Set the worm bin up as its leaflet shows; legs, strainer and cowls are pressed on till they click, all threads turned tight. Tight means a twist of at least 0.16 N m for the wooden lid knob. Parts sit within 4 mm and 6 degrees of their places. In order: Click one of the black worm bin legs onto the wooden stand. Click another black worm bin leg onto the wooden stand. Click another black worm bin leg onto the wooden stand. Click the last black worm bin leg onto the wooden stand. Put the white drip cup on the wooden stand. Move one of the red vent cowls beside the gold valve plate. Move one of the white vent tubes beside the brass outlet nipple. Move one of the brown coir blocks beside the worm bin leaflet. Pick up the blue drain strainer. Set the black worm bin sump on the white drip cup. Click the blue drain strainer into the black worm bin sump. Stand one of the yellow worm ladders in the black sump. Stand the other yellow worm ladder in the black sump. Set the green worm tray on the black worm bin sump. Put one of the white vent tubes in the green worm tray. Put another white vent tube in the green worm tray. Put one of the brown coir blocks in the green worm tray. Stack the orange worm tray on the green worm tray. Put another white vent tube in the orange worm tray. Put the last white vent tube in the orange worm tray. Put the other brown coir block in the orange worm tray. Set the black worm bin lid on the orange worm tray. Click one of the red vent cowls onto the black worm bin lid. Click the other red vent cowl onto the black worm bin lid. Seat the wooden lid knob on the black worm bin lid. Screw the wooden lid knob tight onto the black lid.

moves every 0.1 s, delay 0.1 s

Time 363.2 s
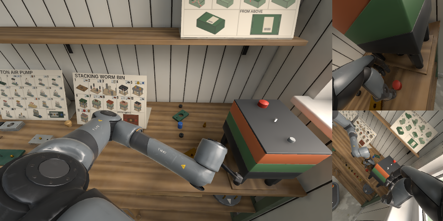C542 R600544239500600500484500599024t516526624i525567624m506567625r487540566e602556151 L551635318499600500438499422050t517487623i527420625m506420624r487460566e449587327 E530542

hold
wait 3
R499500500
hold
hold
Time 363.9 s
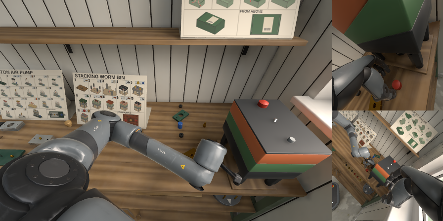C542 R600544239500600500484500599024t516526624i525567624m506567625r487540566e602556151 L551635318499600500438499422050t517487623i527420625m506420624r487460566e449587327 E530542

hold
L501514500500501500500t500495500i500505500m500505500
L502527500500501499500e500507496
L502528500t500495500i500505500m500505500
L501522501t500496500i500505500m500505500
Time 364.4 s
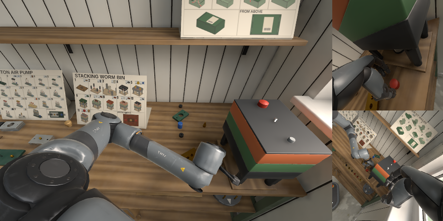C542 R600544239500600500484500599024t516526624i525567624m506567625r487540566e602556151 L552642318500600500437500422042t517483623i526424625m506424624r487460566e449590325 E530542

L500515500t500496500i500505500m500505500
L500508499i500505500m500504500
L500503499t500496500i500505500m500504500
Li500505500m500504500
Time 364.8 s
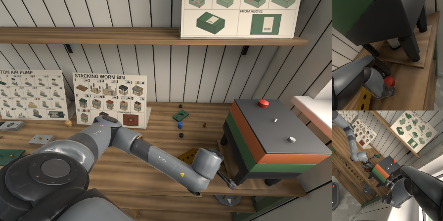C542 R600544239500600500484500599024t516526624i525567624m506567625r487540566e602556151 L552648318500600500437500422032t517479623i526430625m506430624r487460566e449592324 E530542

Lt500496500i500505500m500504500
Lt500496500i500505500m500505500
Lt500501500i500505500m500499500
Lt500494499i500503499m500502499
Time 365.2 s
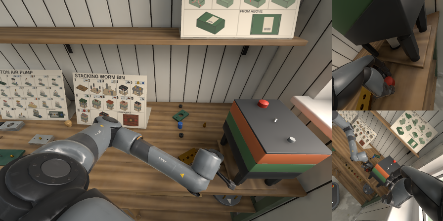C542 R600544239500600500484500599024t516526624i525567624m506567625r487540566e602556151 L552648318500600500437500422026t517477624i525436625m506433625r487460566e449591324 E530542

Lt502481495i499507497m500508497r500500498
Lt502476493i499509496m500510496r500500497
L499498501t502479494i499509497r500500497
L498486500t502479494i499511497m500511496r500500497
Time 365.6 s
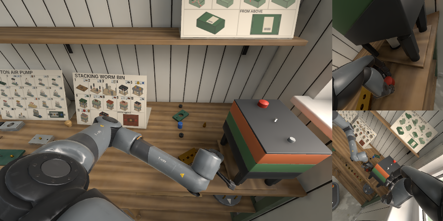C542 R600544239500600500484500599024t516526624i525567624m506567625r487540566e602556151 L552648318500600500437500422023t517474623i525436624m506433624r487460564e449591324 E530542

L496472500500500501500r500500497
L490458500501501504500r500500497e498481510
L485449502501502506500t502477494m500511496r500500497e496473513
L488445507499503507500t502476493i499512497m500512496e499470514
